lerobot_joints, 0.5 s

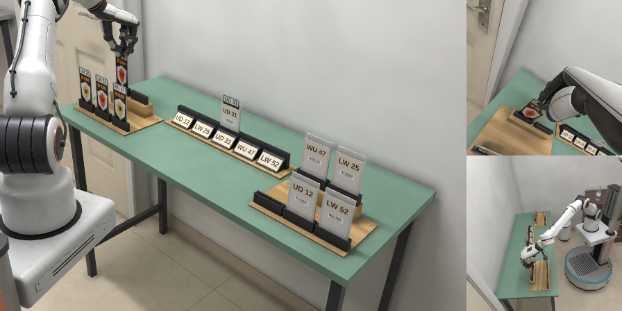R joints -28 41 64 -54 59 49, 803 291 201, 7 -3 -100, 95 -31 8, 0, tips 21 58 176, 32 74 177, 8 74 178, -14 60 81, -29 54 76. Torso joints 492. Base. Camera -580 -690 770, 81 32 -50, 39 -92 5
{"j1.pos": -28.3, "j2.pos": 41.4, "j3.pos": 63.7, "j4.pos": -54.3, "j5.pos": 59.2, "j6.pos": 49.3, "grip.pos": 0, "thumb_x.pos": 21.2, "thumb_y.pos": 58.4, "thumb_z.pos": 175.6, "index_x.pos": 31.9, "index_y.pos": 74.4, "index_z.pos": 176.8, "middle_x.pos": 7.6, "middle_y.pos": 74.0, "middle_z.pos": 177.7, "ring_x.pos": -14.5, "ring_y.pos": 60.2, "ring_z.pos": 80.7, "little_x.pos": -29.4, "little_y.pos": 53.9, "little_z.pos": 76.2, "t1.pos": 491.6, "forward.pos": 0.0, "left.pos": 0.0, "turn_left.pos": 0.0}

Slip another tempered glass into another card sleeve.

{"j1.pos": -28.3, "j2.pos": 40.6, "j3.pos": 61.0, "j4.pos": -53.8, "j5.pos": 62.6, "j6.pos": 45.7, "grip.pos": 0, "thumb_x.pos": 25.3, "thumb_y.pos": 93.5, "thumb_z.pos": 159.5, "index_x.pos": 29.3, "index_y.pos": 58.6, "index_z.pos": 170.0, "middle_x.pos": 7.4, "middle_y.pos": 54.0, "middle_z.pos": 166.5, "ring_x.pos": -14.1, "ring_y.pos": 60.2, "ring_z.pos": 79.2, "little_x.pos": -27.9, "little_y.pos": 53.8, "little_z.pos": 77.0, "t1.pos": 491.7, "forward.pos": 0.0, "left.pos": -0.1, "turn_left.pos": 0.0}
